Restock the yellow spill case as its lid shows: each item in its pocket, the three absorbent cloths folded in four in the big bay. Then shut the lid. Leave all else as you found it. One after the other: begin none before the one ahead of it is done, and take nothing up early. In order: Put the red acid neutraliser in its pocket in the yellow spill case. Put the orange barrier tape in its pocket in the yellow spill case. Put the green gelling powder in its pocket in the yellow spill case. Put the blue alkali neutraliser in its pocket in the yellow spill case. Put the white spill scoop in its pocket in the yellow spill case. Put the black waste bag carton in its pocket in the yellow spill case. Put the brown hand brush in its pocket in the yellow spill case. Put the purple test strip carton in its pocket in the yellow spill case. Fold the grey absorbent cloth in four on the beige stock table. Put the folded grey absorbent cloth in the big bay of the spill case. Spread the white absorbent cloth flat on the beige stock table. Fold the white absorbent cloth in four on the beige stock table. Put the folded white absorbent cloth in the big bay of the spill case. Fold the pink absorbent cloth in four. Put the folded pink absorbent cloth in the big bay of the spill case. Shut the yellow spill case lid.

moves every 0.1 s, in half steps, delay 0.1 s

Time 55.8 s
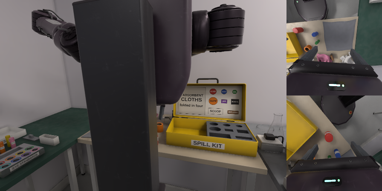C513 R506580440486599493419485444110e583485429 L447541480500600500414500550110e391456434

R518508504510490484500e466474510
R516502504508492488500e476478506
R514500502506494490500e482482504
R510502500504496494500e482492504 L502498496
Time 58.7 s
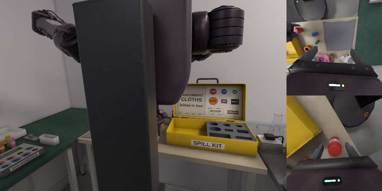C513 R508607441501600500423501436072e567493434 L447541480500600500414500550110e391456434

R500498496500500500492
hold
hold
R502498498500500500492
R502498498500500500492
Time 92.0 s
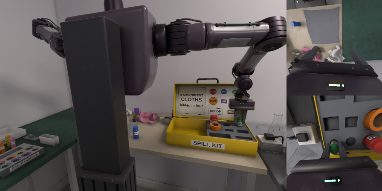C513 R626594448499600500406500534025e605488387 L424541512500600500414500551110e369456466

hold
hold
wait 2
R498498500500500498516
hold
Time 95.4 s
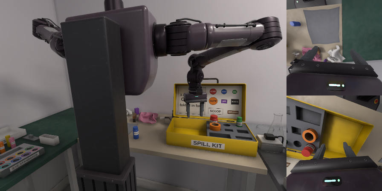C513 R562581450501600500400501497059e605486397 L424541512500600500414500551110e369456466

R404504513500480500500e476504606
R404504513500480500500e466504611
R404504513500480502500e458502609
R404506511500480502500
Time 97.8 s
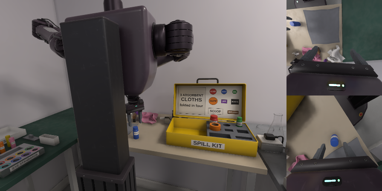C513 R482594462500600500418500443059e548493465 L424541512500600500414500551110e369456466

R500538498
R502540498
R502534498
R502524498
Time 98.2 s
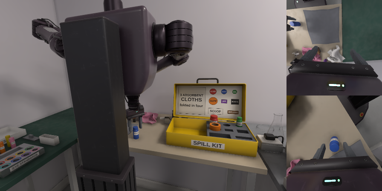C513 R482603462501600499418500443059e547499465 L424541512500600500414500551110e369456466

R500514498
hold
hold
R502498498
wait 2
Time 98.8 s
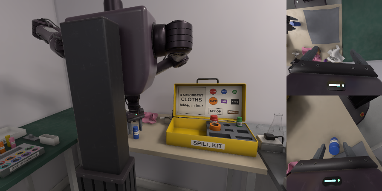C513 R482606462500600500418500443059e546501464 L424541512500600500414500551110e369456466

hold
R504500498
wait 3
R502498498500500502492
hold
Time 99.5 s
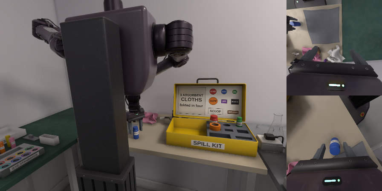C513 R482606462500600500418500443059e546501464 L424541512500600500414500551110e369456466

hold
hold
R502500496500500500492
hold
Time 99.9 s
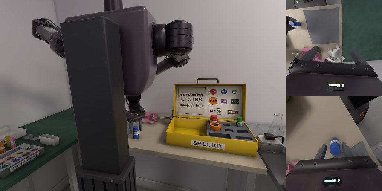C513 R482606462500600499418499443051e547501464 L424541512500600500414500551110e369456466

R500498498500500500492
R500498498
R502500498502500500492
R502500498
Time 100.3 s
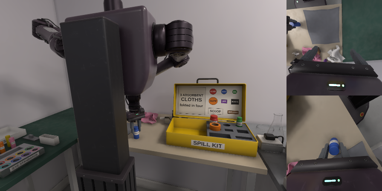C513 R482606462500600499418499443035e547501464 L424541512500600500414500551110e369456466

hold
hold
R502500498500500500492
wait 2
R502474498
R502444498e504466504
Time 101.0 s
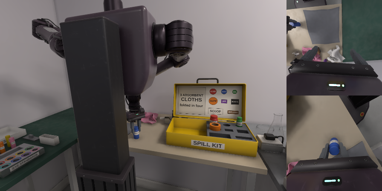C513 R482606462500600500418499443032e547501464 L424541512500600500414500551110e369456466

R502420498e508452504
R506408498e514444502
R520408494500504498500
R540420489500508498500e540440487
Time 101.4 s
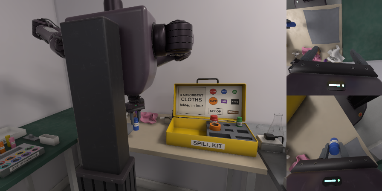C513 R483590462500600500418500443032e550491465 L424541512500600500414500551110e369456466

R568450487500514500500e562440475
R590480481500520500500e581464463
R600494478498522500500e593486451
R600498478498520500500e589490443
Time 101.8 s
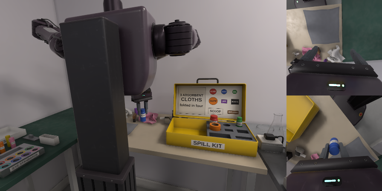C513 R497578460500600500412501452032e564480459 L424541512500600500414500551110e369456466

R598498478500520500500
R598498478500522500500
R598498478500522498500
R598496478500520498500
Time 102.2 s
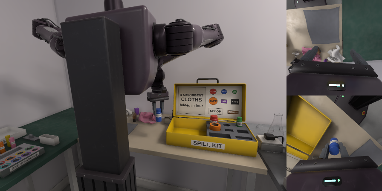C513 R519578456500600500405500467032e585478444 L424541512500600500414500551110e368456466

R600498478500520500500
R600498478500522500500
R598498478500522498500
R598496480500520498500
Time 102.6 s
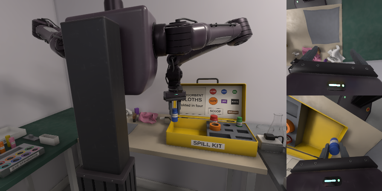C513 R541578451500600500401500483032e600479419 L424541512500600500414500551110e368456466

R598496480500520500500
R598498478500522500500
R598498478500522498500
R598498480500522498500
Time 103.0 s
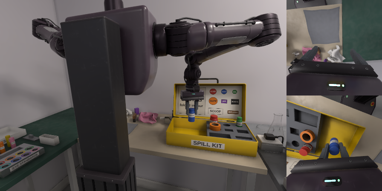C513 R563577447499600500400499499032e605484393 L424541512500600500414500551110e368456466

R598496482500522498500
R598496486500522498500
R598498496500522498500
R598498506500522500500
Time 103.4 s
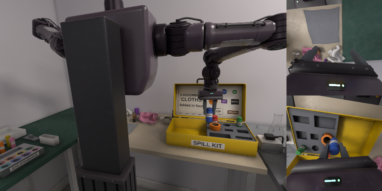C513 R585577444500600500401500516032e604488376 L424541512500600500414500551110e369456466

R594498517500522500500
R588502527500520498500
R565516537500512498500
R537530541
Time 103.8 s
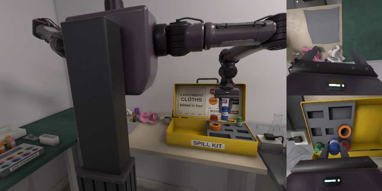C513 R606577448500600499405500532032e604487378 L424541512500600500414500551110e369456466

R514540526
R502538508502500498500
R496522498
hold
